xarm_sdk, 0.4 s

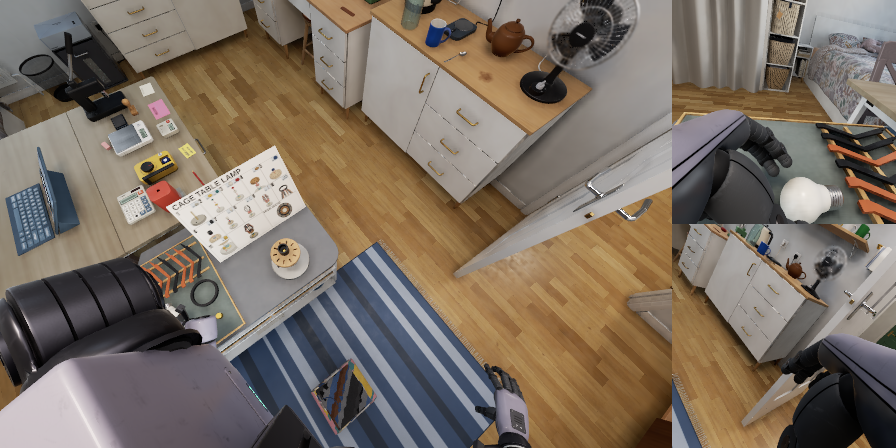R 387 -375 157, 21 12 -97, 91 34 23, 96, tips 15 -12 123, 26 106 124, 5 106 125, -16 106 122, -40 102 103. L -176 485 50, 2 71 -71, 100 -2 0, 53, tips 15 -13 125, 24 -81 126, 5 -81 125, -11 -40 66, -27 -38 59. Base. Head 44 67. Camera 202 40 1008, 28 27 -92, 69 -72 0
right.set_servo_cartesian([387.4, -375.1, 157.5, 166.4, -2.2, 111.0])
right.set_gripper_position(850)
right.move_thumb(15.0, -12.1, 123.0)
right.move_index(25.9, 105.5, 124.4)
right.move_middle(5.0, 106.4, 125.3)
right.move_ring(-16.1, 106.3, 121.7)
right.move_little(-39.7, 102.1, 103.2)
left.set_servo_cartesian([-175.6, 484.5, 50.3, 179.7, -45.1, 88.9])
left.set_gripper_position(471)
left.move_thumb(15.0, -12.8, 124.5)
left.move_index(23.6, -80.8, 125.6)
left.move_middle(5.0, -81.1, 125.4)
left.move_ring(-11.3, -39.9, 65.5)
left.move_little(-27.1, -37.8, 59.1)
base.move(0.0, 0.0, 0.0)
head.move(44.0, 67.1)

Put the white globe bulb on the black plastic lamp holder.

right.set_servo_cartesian([387.3, -375.1, 157.5, 166.4, -2.2, 111.0])
right.move_thumb(15.0, -12.0, 123.1)
right.move_index(25.9, 105.4, 124.4)
right.move_middle(5.0, 106.3, 125.3)
right.move_ring(-16.1, 106.2, 121.8)
right.move_little(-39.7, 102.0, 103.2)
left.set_servo_cartesian([-175.5, 500.9, 34.8, 179.9, -45.0, 88.9])
left.set_gripper_position(422)
left.move_thumb(15.0, -17.3, 124.5)
left.move_index(23.6, -77.3, 125.6)
left.move_middle(5.0, -77.6, 125.5)
left.move_ring(-11.5, -39.9, 65.6)
left.move_little(-27.4, -38.1, 59.1)
base.move(0.2, 0.0, 0.0)
